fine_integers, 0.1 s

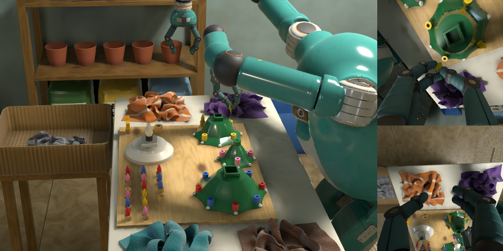R 462 -443 964, 0 0 -100, -100 -1 0, 47, tips 0 -32 145, 12 32 147, -12 31 147. L 327 -198 868, -24 4 -97, 82 -53 -22, 0, tips 0 7 144, 12 -13 147, -12 0 143. Base. Camera 631 1543 1714, -9 -88 -47, -100 9 1
46172,-44348,96413,22302,-22111,20,4659,0,-3218,14533,1152,3180,14671,-1151,3121,14650,32694,-19797,86779,-26076,-14348,2931,0,0,667,14411,1151,-1335,14743,-1151,-11,14337,0,0,0

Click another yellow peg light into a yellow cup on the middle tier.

46200,-44353,96414,22305,-22113,16,4682,0,-3202,14496,1152,3221,14667,-1151,3074,14638,32279,-20278,84979,-26112,-14330,2965,0,0,-843,13609,1152,851,13747,-1151,684,13970,-2,-5,0
